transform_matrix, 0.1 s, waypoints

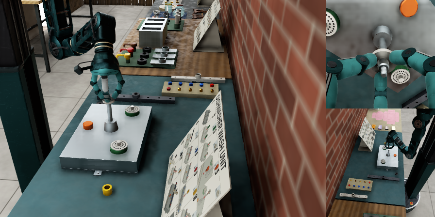R 247 -230 982, 0 0 -100, 3 100 0, 24, tips 0 -15 151, 20 11 151, -20 12 151. Base. Camera 335 -1260 1504, 9 87 -49, 99 -10 0
matrix: -1.000 0.030 -0.001 0.247 0.030 1.000 0.002 -0.230 0.001 0.002 -1.000 0.982; gripper: 0.024; thumb: 0.000 -0.015 0.151; index: 0.020 0.011 0.151; middle: -0.020 0.012 0.151
base: 0.000 0.000 0.000

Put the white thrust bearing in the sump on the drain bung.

matrix: -1.000 0.031 -0.003 0.247 0.031 1.000 -0.004 -0.230 0.003 -0.004 -1.000 0.951; gripper: 0.009; thumb: 0.000 -0.007 0.146; index: 0.008 0.005 0.145; middle: -0.008 0.005 0.145
